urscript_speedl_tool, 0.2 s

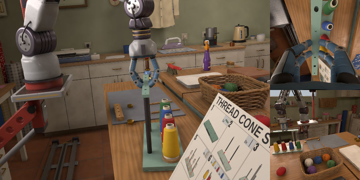R 19 212 840, 1 100 0, 100 -1 0, 15, tips 18 -14 146, 18 17 146, -18 16 146, -18 -16 146. Base. Camera 458, -2 27 96, 100 8 0

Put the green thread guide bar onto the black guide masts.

speedl(in_tool([0.002, 0.002, 0.046, 0.00, 0.00, 0.00]), a=5)
rq_move(254)
set_thumb([0.000, 0.000, 0.000])
set_index([0.000, 0.000, 0.000])
set_middle([0.000, 0.000, 0.000])
set_ring([0.000, 0.000, 0.000])
set_base([0.000, 0.000, 0.00])
